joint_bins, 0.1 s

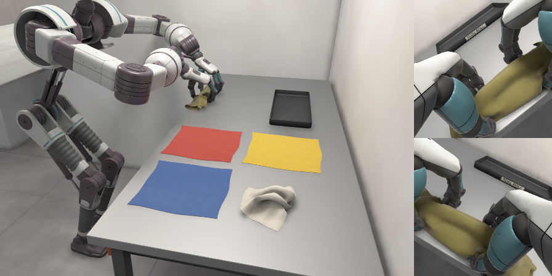R joints 107 24 -93 121 35 -78 98, 612 157 884, 3 23 -97, 99 15 6, 52, tips 24 23 153, 29 97 155, 6 94 154. L joints 88 76 -71 131 48 -55 54, 616 275 883, 5 -8 -100, -98 19 -6, 55, tips 22 -20 154, 30 -95 155, 6 -96 155. Torso joints 403. Base. Camera 1013 -1356 1435, -22 87 -44, 97 24 0

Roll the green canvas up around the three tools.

128 128 127 132 127 125 131 81 128 128 128 128 128 128 128 128 128 127 131 128 132 126 128 130 110 128 128 128 128 128 128 128 128 128 128 128 128 128
